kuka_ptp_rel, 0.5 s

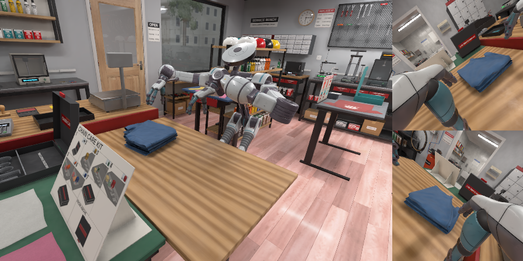R joints 128 88 -80 132 68 -60 41, 639 -362 181, 20 3 -98, 97 16 20, 119, tips 21 -14 152, 30 130 154, 6 130 154. L joints 122 36 -73 135 50 -98 79, 618 -14 186, 20 -4 -98, -96 19 -21, 119, tips 21 13 152, 30 -130 153, 5 -130 155. Torso joints 284. Base. Camera 1593 696 572, -74 -54 -39, -60 80 5

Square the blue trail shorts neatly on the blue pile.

END
